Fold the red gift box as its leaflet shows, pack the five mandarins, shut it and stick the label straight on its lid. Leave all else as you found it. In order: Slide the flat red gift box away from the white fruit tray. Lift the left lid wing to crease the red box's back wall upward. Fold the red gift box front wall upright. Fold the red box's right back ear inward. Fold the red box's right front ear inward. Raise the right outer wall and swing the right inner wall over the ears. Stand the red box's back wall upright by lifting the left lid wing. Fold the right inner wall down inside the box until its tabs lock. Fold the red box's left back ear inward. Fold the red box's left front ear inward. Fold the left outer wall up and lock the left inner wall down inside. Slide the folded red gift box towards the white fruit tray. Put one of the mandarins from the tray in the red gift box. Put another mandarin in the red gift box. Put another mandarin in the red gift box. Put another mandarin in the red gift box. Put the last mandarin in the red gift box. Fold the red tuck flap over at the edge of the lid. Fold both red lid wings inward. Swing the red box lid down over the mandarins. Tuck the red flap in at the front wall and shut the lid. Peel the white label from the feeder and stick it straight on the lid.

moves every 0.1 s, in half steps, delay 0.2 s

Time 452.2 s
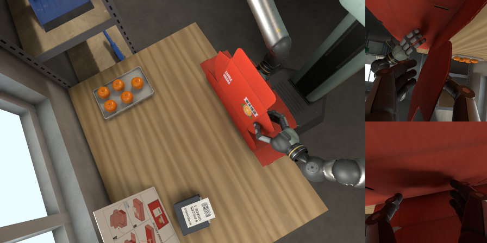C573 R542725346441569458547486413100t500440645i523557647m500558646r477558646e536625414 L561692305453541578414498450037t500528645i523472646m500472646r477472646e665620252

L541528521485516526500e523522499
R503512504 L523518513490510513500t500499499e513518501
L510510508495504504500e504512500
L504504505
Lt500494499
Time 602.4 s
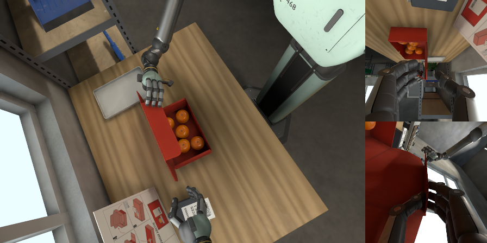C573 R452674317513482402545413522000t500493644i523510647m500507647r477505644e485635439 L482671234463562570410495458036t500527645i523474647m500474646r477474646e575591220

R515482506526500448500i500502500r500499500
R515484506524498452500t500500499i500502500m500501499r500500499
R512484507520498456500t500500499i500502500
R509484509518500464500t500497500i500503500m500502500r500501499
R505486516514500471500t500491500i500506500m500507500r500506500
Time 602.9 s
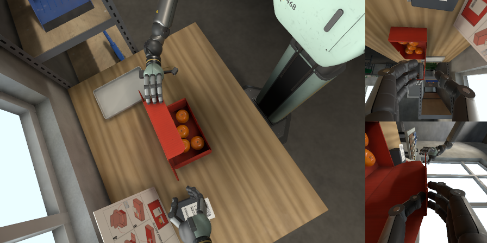C573 R455669319509500400501400501001t500491645i523512647m500510647r477508645e485625449 L482671234463562570410495457036t500527645i523474647m500474646r477474646e575591220

R500488525510500478500t500488500i500509500m500510500r500512501
R498488540509498484500t500487500i500511500m500511500r500518501
R495486554509496491500t500487500i500512500m500511500r500516501
R485486560512488502500t500489500i500509500m500509500
R478486556517478514500r500504500
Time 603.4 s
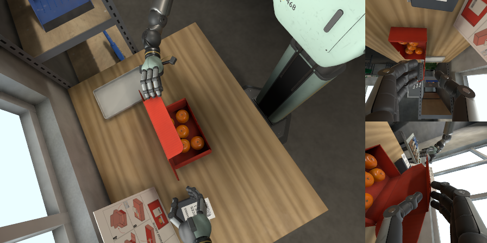C573 R455666326510509401478403489023t500480645i523522647m500520647r477521646e486618457 L482672234463562570410495457036t500527645i523474647m500474646r477474646e575591220

R469486544527464526500i500501499e469442485
R465486531535456535500
R462482523538452539500
R466482520540448540500
R466480520539448542500
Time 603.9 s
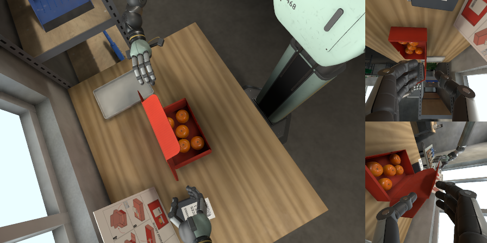C573 R448664339532536412505407464039t500471645i523528646m500527647r477528646e478603452 L482671234463562570410495457036t500527645i523474647m500474646r477474646e575591220

R464478519540448543500
R466480520540448543500
R466480520540448543500e471396370
R467484518535448544500
R471490516526448544500t500501500m500499499
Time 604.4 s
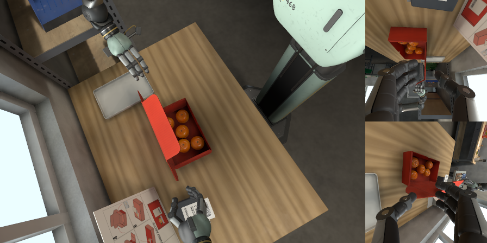C573 R438661345543576451557435450039t500470645i523528646m500528647r477528646e465579425 L482672234463562570410495457036t500527645i523474647m500474646r477474646e575591220

R481506510505452541500
R487518502482456536500t500506499i500498500m500496499r500498500
R494530499461458529500t500502500m500499500
R497536494446458527500t500505499m500498500
R499538490441458524500t500499501m500501501
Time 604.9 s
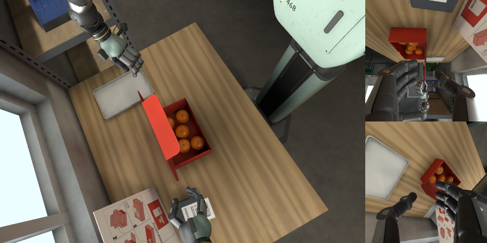C573 R432662347527592470592467481035t500473645i523527646m500525646r477527646e466572423 L482672234463562570410495458036t500527645i523474647m500474646r477474646e575591220

R498538487439458523500
R499538486441460524500
R499536486446462523500t500499500
R499526490458470518500
R498516495471482511500
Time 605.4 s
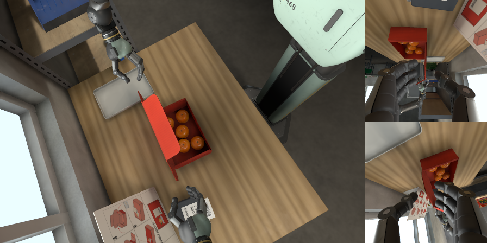C573 R431673344527572436595492531036t500473645i523526646m500526647r477526646e469587436 L482671234463562570410495457036t500527645i523474647m500474646r477474646e575591220

R502506496484492505500
hold
R504498500
hold
R502498501
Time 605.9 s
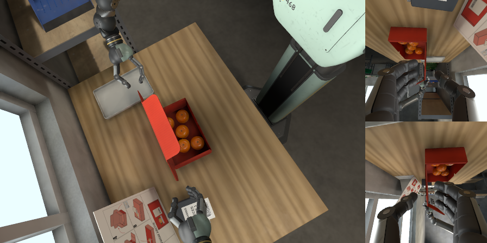C573 R431676342530561427590505542036t500472645i523526646m500526647r477526646e469592436 L482671234463562570410495457036t500527645i523474647m500474646r477474646e575591220

hold
hold
R501498498
hold
R503498499
hold
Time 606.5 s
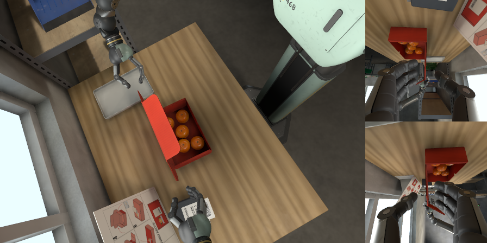C573 R430676342530561427591505542036t500472645i523526646m500526647r477526646e469592436 L482671234463562570410495458036t500527645i523474647m500474646r477474646e575591220

hold
R505500498500502500500 L501504507
R509502496500504500500 L498510515500496500500
R513508493500508500500 L494520527502494501500
R517514489500512500500 L492528535502494501500
R521520479500510500500 L487534541500494500500
R519524469500508500500t500502500m500498500 L481536542500494500500t500499500i500503499m500501500r500501500
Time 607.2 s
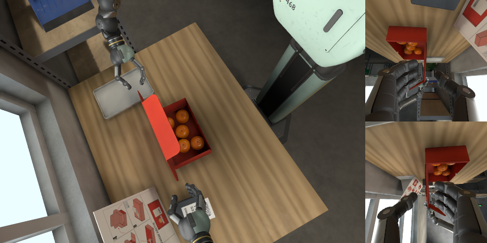C573 R432677340527561426592505538036t500472645i523526646m500526647r477526646e470593439 L480675238461561569411495455036t500527645i523474647m500474646r477474646e576595219

R517530466t500505500i500496501m500494500r500496501 L480534539t500496500i500506499m500504500r500504500
R513528464e489516466 L482530536
R510520474t500505500i500496500m500494500r500496500 L488520525t500496500i500505500m500504500r500504500
R509510484t500505500i500494500m500494500r500494500 L494512515t500496500i500504500m500504500r500504500
R506504494t500505500i500494500m500494500r500494500 L499502506t500496500i500504500m500504500r500504500
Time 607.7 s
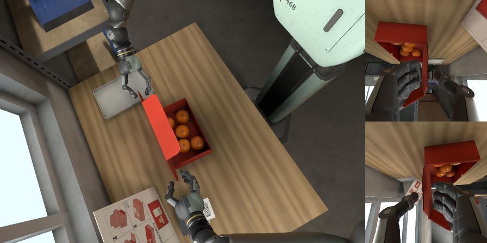C573 R436685332524561425594505534027t500476645i523523647m500521647r477523647e468597434 L475684248460561568412495452030t500524645i523479646m500477646r477477646e572601222

R504500497t500505500m500494500 L502500505t500496500i500504500m500504500r500504500
Rt500505500i500494500m500494500r500494500 Lt500496500i500504500m500504500r500504500
R503500499t500505500i500494500m500494500r500494500 L501500503t500496500i500504500m500504500r500504500
R502500496t500505500i500494500m500494500r500494500 L501500503t500496500i500504500m500504500r500504500
Rt500505500i500494500m500494500r500494500 L501500503t500496500i500504500m500504500r500504500
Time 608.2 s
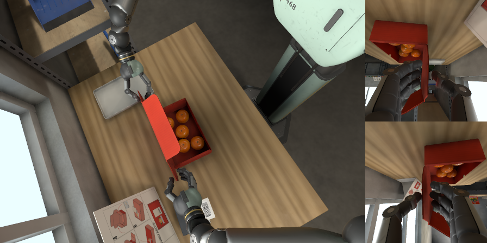C573 R437686330524561425594505534013t500483645i523516647m500513647r477516647e468598433 L474685250459561568412495452019t500519644i523484646m500482646r477482646e572602222

R503500499t500505500i500494500m500494500r500494500 L501500503t500496500i500504500m500504500r500504500
R504500500t500505500i500494500m500495500r500494500 L503500504t500496500i500504500m500504500r500504500
R505500498500502500500t500505500i500494500r500494500 L503500504500498500500t500496500i500504500m500504500r500504500
R508500498500506500500t500505498i500498499m500496498r500497499 L504500505500494500500t500496500i500504500m500504500r500504500
R513502498498518499500t500510495i500496497m500493496r500495497 L509502509500482500500t500496500i500505500m500504500r500504500
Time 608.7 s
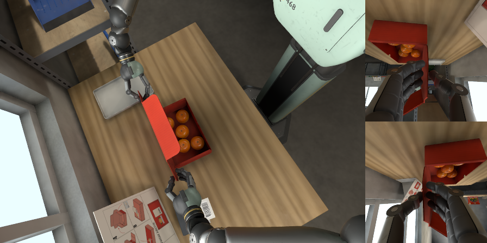C573 R437686329524561425594505533001t500488645i523508647m500506648r477508647e468599433 L474686250459561568412495452009t500514644i523490646m500488646r477488646e572602222

R519502499498532499500t500515492i500494496m500491495r500493496 L514502512502468501500t500501500m500504500r500504500
R529502502498544499500r500493496 L523502517504454502500i500503500m500504500r500504500
R534500500498556499500t500515493m500490496r500491496 L524500522504444502500m500504500r500504500
R535500499498562499500 L522500526502438501500t500493498i500502499m500501499r500502499
R533500493496562498500e515518522 L519500529504436502500t500485495i500505498m500503498r500503498
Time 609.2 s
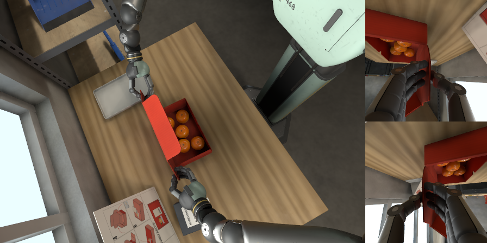C573 R440687330502560420600504506000t500490644i523504645m500506646r477508646e474602445 L476687253441560554430495429003t500514645i523495646m500493646r477493647e590607217

R531500490496562498500e504520500 L512500532504436502500t500480492i500507497m500505497r500505497
R529500484498562499500 L508500534504438502500t500483492r500507496
R529500481498564499500 L505500537504438502500t500485493m500506497r500509496
R528500479496564500500 L501500539504436502500e466542516
R525500475496564500500 L497500539504436502500i500506497r500508497e444548524
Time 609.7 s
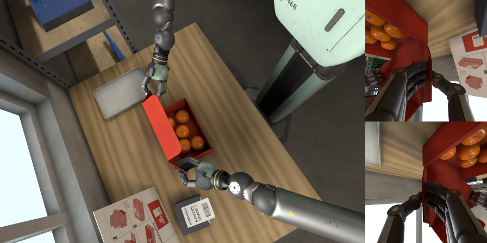C573 R447687328458559431587503450000t500490645i523504645m500505646r477507646e475608446 L480686258420559513482497402000t500511644i523497645m500495645r477493646e599614218

R523500474498564499500 L491500541504436502500m500505498e427556533
R519498474498562499500 L489500537504438502500
R517498473497556501500 L488498534502442501500
R513498480497542501500 L492498527500456500500
R509498487497530501500 L495498522499470502500
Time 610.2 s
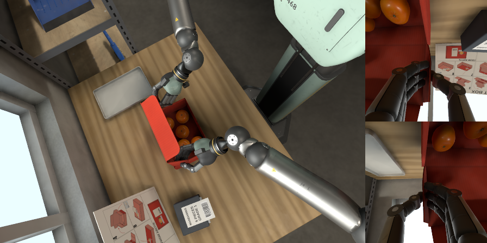C573 R452687322428559464545500411000t500490645i523505645m500505647r477506646e472624424 L479686266426559468540500408000t500511644i523497645m500495645r477493646e582628227

L498498512499486502500
R504498497500506500500
L500498504500500500500
hold
L500498504
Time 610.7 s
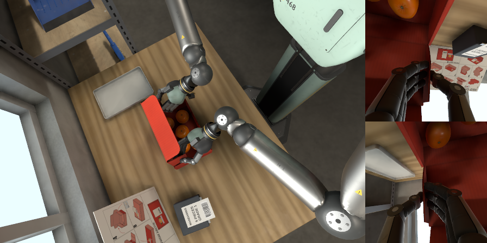C573 R453687320423559477527499404000t500490644i523505645m500505647r477506646e473629417 L478687268433559455556501417000t500511644i523497646m500495645r477494646e575630231

R502498501499498502500t500512495i500497499m500493497r500494498 Lt500489495i500506497m500504498r500505498
R501498503499494502500t500504498i500499500m500497499r500498499 L504498502499506502500t500496498i500502499m500501499r500501499
R499496506500488500500t500499500i500501500m500501500r500501500 L505498498499512502500t500501500i500499500m500499500r500499500
R498496512502478501500 L507498492498522499500
R498496515502472501500i500501500m500501500r500501500 L511498488498530499500t500501500i500499500m500499500r500499500
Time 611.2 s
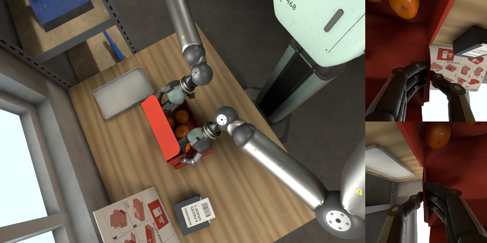C573 R453687321423559475531499405000t500489645i523505646m500506647r477506646e473627419 L478686268431558456554501416000t500512645i523496646m500495645r477493646e576629229

R499496518500468500500t500500499i500502500m500501500r500501500 L515496485498534499500i500499500m500498500r500498500
R499496522500464500500t500498499i500504500m500503500r500503500 L516494484500536500500t500502499i500497500m500496500r500496500
R503490527500466500500t500493500i500508501m500509500r500508500 L521488487500532500500t500506499i500491500m500492500r500492500
R510484531502472501500t500489500i500511501m500513500r500511500 L529482489500528500500t500511499i500486500m500488501r500489500
R515478536502476501500t500485499i500513501m500514500r500513500 L535478490498526499500t500515500i500484501m500486502r500487501
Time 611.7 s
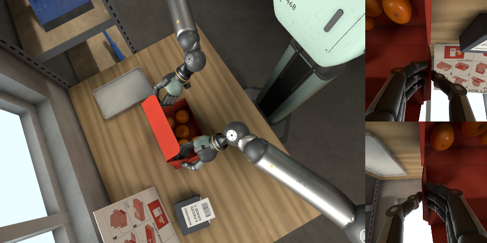C573 R452686325433558454556500417004t500486645i523508645m500508647r477509646e472616434 L481686265422558477528500404005t500515645i523494646m500492645r477491646e592622222

R520472538500478500500t500482498i500514500m500514499r500513500 L543474489498524499500t500518499i500484501m500486501r500486501
R525470546500480500500t500486499i500514500m500513500r500513500 L550470489500520500500t500515500i500486501m500486501r500487501
R527470551503480499500t500491500i500512500m500511500r500511500 L555468487501518498500t500508500i500489500m500489500r500489500
R522472555511478497500t500498501 L558470482496522491500t500502501
R513474555520472493500 L553474474493528480500t500498501
